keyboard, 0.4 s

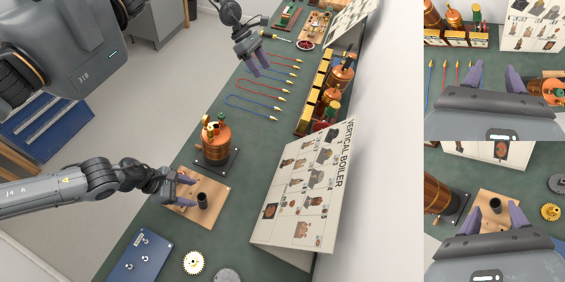R -79 652 256, 70 71 4, 6 0 -100, 59. L 166 505 654, 56 73 -40, -58 0 -81, 50. Base. Camera 779, -2 82 57, 100 2 0

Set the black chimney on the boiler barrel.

L> d22 f15 w18 e1 l1
